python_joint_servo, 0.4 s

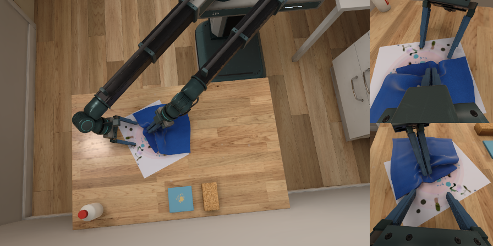R joints 45 227 227 33 -112 60, 676 -627 15, 10 62 -78, 99 -15 0, 80. L joints -46 194 216 18 -54 -29, 667 -554 17, 23 -60 -77, -94 -35 0, 4. Torso joints 581. Camera 902 -428 1172, -21 2 -98, 10 100 0
right.servo_j([0.787, 0.227, 0.227, 0.578, -1.953, 1.051])
right.gripper.move(0.080)
left.servo_j([-0.800, 0.194, 0.216, 0.320, -0.944, -0.514])
left.gripper.move(0.004)
torso.move(0.581)

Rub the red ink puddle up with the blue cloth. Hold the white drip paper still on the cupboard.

right.servo_j([0.785, 0.227, 0.227, 0.573, -1.943, 1.048])
left.servo_j([-0.761, 0.210, 0.232, 0.343, -0.961, -0.556])
left.gripper.move(0.005)
